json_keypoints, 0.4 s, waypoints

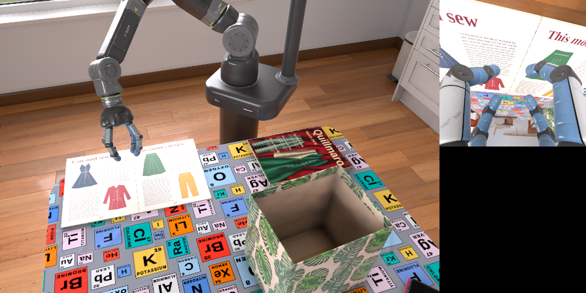R 537 -135 61, 32 38 -87, -23 92 32, 60, tips 0 -37 147, 37 0 147, 0 39 147, -39 0 146. Camera 1099 506 817, -65 -35 -67, -48 88 0
{"arm": {"points": [498.6, -179.9, 165.2, 546.2, -171.6, 48.2, 528.1, -97.8, 73.6], "thumb": [0.0, -37.0, 146.7], "index": [37.2, 0.0, 146.8], "middle": [-0.3, 39.0, 146.5], "ring": [-39.2, 0.2, 146.5]}}

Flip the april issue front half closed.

{"arm": {"points": [480.3, -322.4, 133.8, 552.3, -289.0, 35.8, 536.1, -224.8, 76.6], "thumb": [0.0, -37.0, 145.7], "index": [37.2, 0.0, 145.8], "middle": [-0.3, 37.0, 146.5], "ring": [-37.1, 0.2, 146.5]}}
